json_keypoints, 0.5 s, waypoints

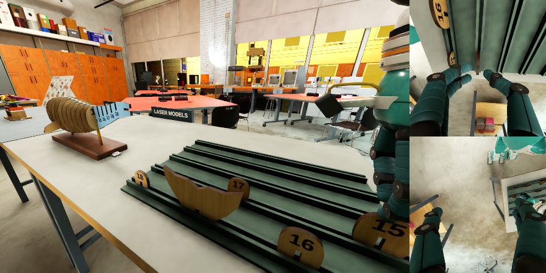R 291 -329 1333, 0 0 -100, 0 100 0, 126, tips 0 -75 146, 12 74 147, -12 74 147. L 430 -13 933, 0 -15 -99, 98 19 -3, 21, tips 0 19 145, 12 -19 147, -12 -19 146. Base. Head 41 20. Camera 178 61 1064, 71 62 -34, 66 -75 0
{"right": {"points": [290.7, -328.5, 1452.5, 291.3, -401.7, 1332.6, 291.3, -255.6, 1332.5], "thumb": [0.0, -74.9, 145.6], "index": [11.5, 73.6, 146.7], "middle": [-11.5, 73.6, 146.7]}, "left": {"points": [430.1, 4.9, 1051.4, 449.7, -9.4, 932.2, 409.9, -17.0, 933.4], "thumb": [0.0, 19.0, 145.4], "index": [11.5, -18.6, 146.7], "middle": [-11.5, -18.6, 146.4]}, "base": [0.0, 0.0, 0.000], "head": [0.719, 0.349]}

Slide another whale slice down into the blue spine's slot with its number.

{"right": {"points": [290.9, -328.6, 1452.6, 291.4, -401.8, 1332.7, 291.5, -255.7, 1332.5]}, "left": {"points": [430.0, 4.5, 1030.1, 441.2, -11.6, 911.1, 417.5, -15.9, 911.9], "thumb": [0.0, 9.9, 145.4], "index": [11.5, -9.6, 146.7], "middle": [-11.5, -10.1, 146.5]}, "base": [0.0, 0.1, 0.000], "head": [0.718, 0.349]}
